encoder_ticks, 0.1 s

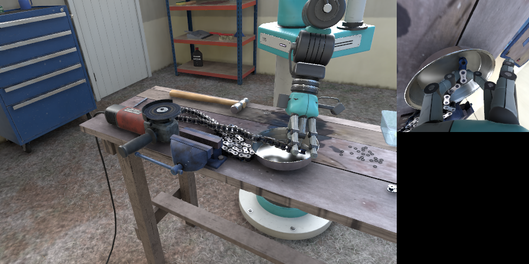R joints -58 63 104 9 -15 -10, 358 462 36, 37 31 -87, 28 86 43, 6, tips 0 -11 120, 19 73 119, 0 9 123, -19 73 119. Camera 716 899 404, -25 -83 -50, -94 34 -8
1383,2763,3233,2152,1882,1935,6,0,-11,120,19,73,119,0,9,123,-19,73,119

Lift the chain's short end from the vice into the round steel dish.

1384,2765,3230,2149,1883,1935,0,0,10,108,19,76,117,0,-23,101,-19,76,117
